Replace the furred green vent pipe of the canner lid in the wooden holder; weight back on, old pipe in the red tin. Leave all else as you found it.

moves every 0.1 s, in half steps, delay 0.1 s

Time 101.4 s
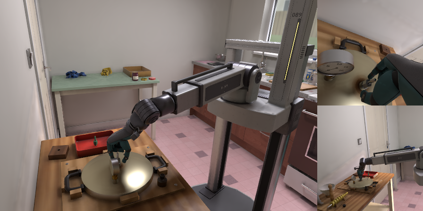C520 R467618422501600500401501514013t515525622i515571623m506534583r492531578l482532570e513565437

R496500503497400501500m500501502
R499500502497400501500m500502502
R497502501497400501500m500501501
R495502502497398501500
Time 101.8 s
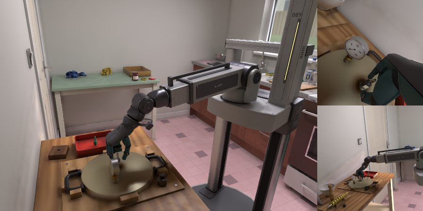C520 R467618422501600501418501443013t515525622i515571623m506536586r492531578l482532570e508565453

R496500500496398498500
R496500500496400498500
R496500500496400498500
R498502499499398497500
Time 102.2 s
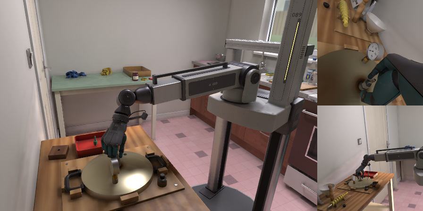C520 R466618422499600501480501402014t515525622i515571623m506536587r492531578l482532570e491565460

R498502499499398497500
R498502499499400497500
R498502499499400497500
R499502497501402498500
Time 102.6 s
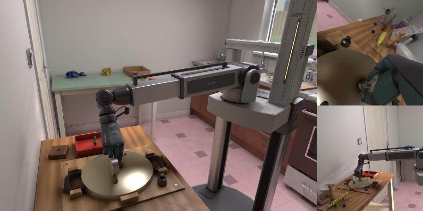C520 R466617422499600500553500415014t515525622i515571623m506536587r492531578l482532570e471565453

R499502497502436496500
hold
R500502500501496498500
hold
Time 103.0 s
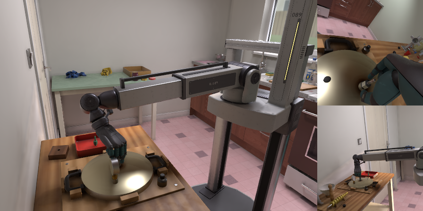C520 R466617422500600500586500448014t515525622i515571623m506536587r492531578l482532570e463566443

Rt500502500i500501500
Rt500506500i500497500
R497504501500502500500t500509500i500494500
Rt500506499i501491499
R500502500500502500500t500505500i501491499
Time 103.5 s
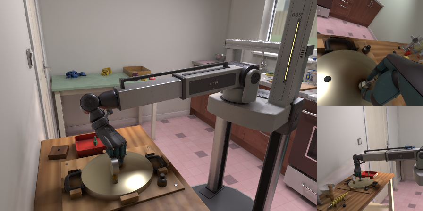C520 R466618422500600500585500448006t515531622i515567623m506536587r492531578l482532570e462566443

R500502500500502500500t500504500i500498500
R500502500500504500500t500502499i500501500
R500502500500508500500t501507497i501495499m500499497r500499497l501500498
R500502500500512500500t502514493i502486496m500498496r500499496l501499496
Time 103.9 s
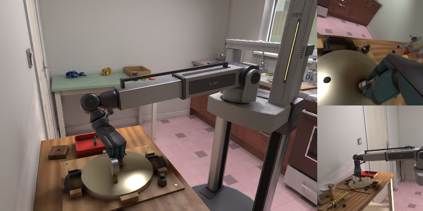C520 R466618422500600500584500446001t515534622i516564623m506536587r492531578l482532570e463566444

R500502500500532500500t502518492i503482495m500498496r500499496
R499502502500554500500m500498496r500499496l502499496
R501502503500578500500t502517493m500498496r500499496l502500496
R501502503500596500500i502483495m500499496r500499496l501500496
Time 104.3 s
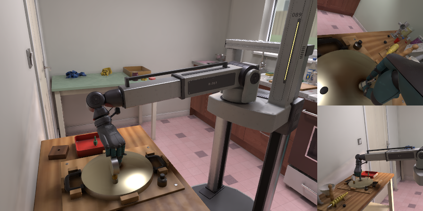C520 R466618422500600500564500423000t515536621i517562622m506534582r492530574l483531565e466566449

R502502501500604500500m500499496r500499496l501499496
R502502501500606500500t504517493m500499496r500499496l500499496
R502502501499606502500m501499496r500499496l500500496
R502502501501606503500m501499496r500499496
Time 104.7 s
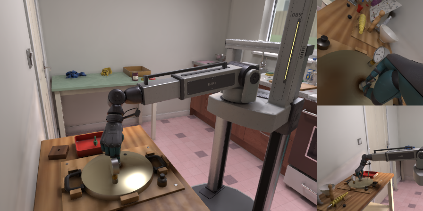C520 R466618422501600501501501400000t514536621i516562622m506533577r492529570l484530561e484566459

R502502501501606503500m500499496r500499496
R501502498501606503500
R501502498502604501500m500500497r500500497l501500499
R501502498502602501500
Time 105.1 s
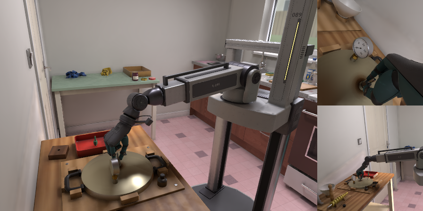C520 R467618422501600500422501437000t515536621i516562622m507531573r492528566l483531558e504565456

R501502498503602504500
R501502498504604502500t504517493m500501498r499501498
R499502497502606501500
R499502497504608502500
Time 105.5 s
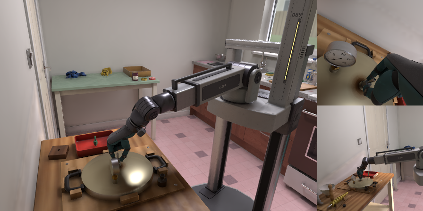C520 R467618422501600499400501509000t515536621i516562622m507532570r492528565l484531556e513565441

R499502497504608500500
R497502496503608499500
R496502498503606499500
R498502499503606499500
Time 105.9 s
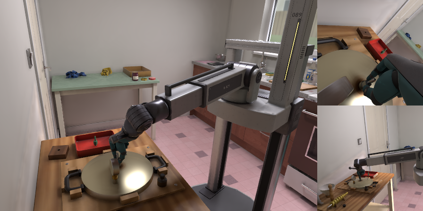C520 R467618422500600499438501578000t515536621i516562622m507533570r492529564l483531556e507566422

R498502499502606496500
R496502498502604496500
R496502498504570497500
R498502499504528497500
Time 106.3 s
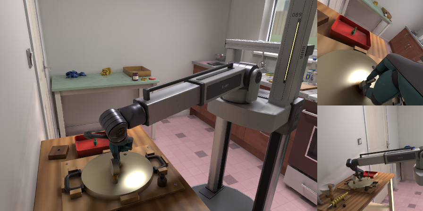C520 R466618421499600499508501600000t515536621i516562622m507533570r492529564l483531556e489566410

R500502500501506498500
hold
Rt504514494i502485496l500500501
R499500502t501506498i500494499r500500499l500500501
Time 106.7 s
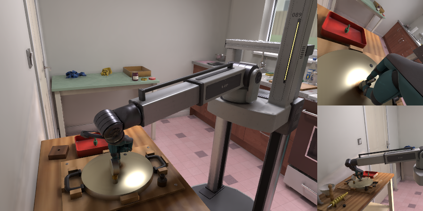C520 R467618421500600500514500599000t515536621i516562622m507533570r492529564l483531556e485566409

R499498502500496500500t499500500i500501500r501500500l501500500
R500498500500494500500t500499500r501500500l501500500
R500500500500492500500r499500500
R500500500500482500500t500500499i500501500r499500500
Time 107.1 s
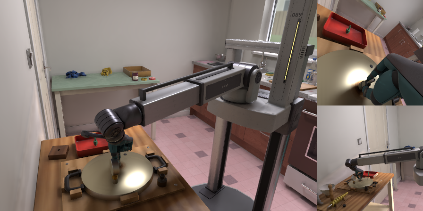C520 R467617421500600500511500599000t515534621i516564622m507533570r493529565l484531556e486566409

R500502500500468500500t500498499i500502500
R500502500500446500500t500492500i500507500m500500503r500500502l500500502
R499502502500426500500t500489501i500508501m500501508r500501505l499500508
R501502503500412500500t500491501i499507500m500500509r500501505l499500506
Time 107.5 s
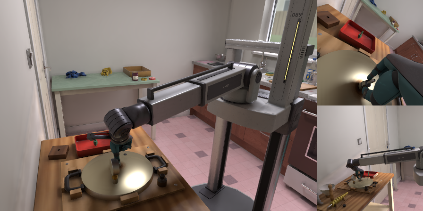C520 R466617421500600500487500599002t515532621i516566622m507533570r492528565l483531556e492565411

R502504501500402500500i499503500m499502510r500501504l499501510
R502504501497400501500i499500500m499502506r500501503l500501506
R501502503497400501500i500499500m499503505r499501503l500501505
R499502502499398502500m500501503r499501503
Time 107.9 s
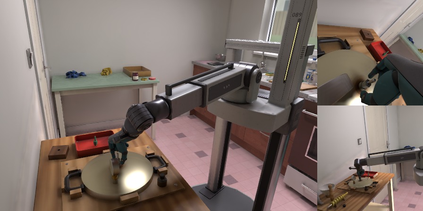C520 R467617422501600500420501560015t515523622i515573623m506534582r492530572l482531567e507565422

R499502502499398502500i500499500m500501503r499501503l501501502
R499502502497400501500m500501503r500501503l501501502
R499502502497400501500l501501502
R499502502497400501500m500501502r500500502
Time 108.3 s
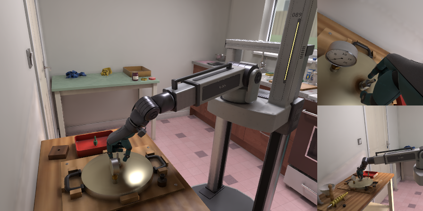C520 R467618422501600501401501488016t515523622i515572623m506536585r491531576l482532569e513565441

R498500504496400500500l500500502
R496500503496400500500
R496500500497400501500
R496502500498398499500
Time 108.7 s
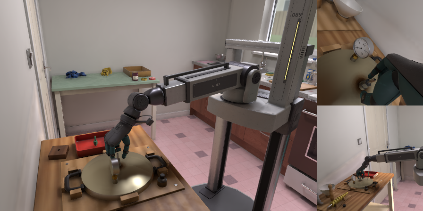C520 R467617422500600501436501423016t515523622i515572623m506537587r491531578l481532571e505565456

R496502500496398498500
R496500498496400498500
R496500498499398497500
R496502498499398497500
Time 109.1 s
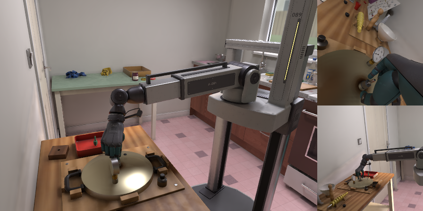C520 R466617422499600501506501400016t515523622i515572623m506537587r491531578l481532571e486565460

R498502499499400497500
R498502499499400497500
R499502497500402496500
R499502497502432496500
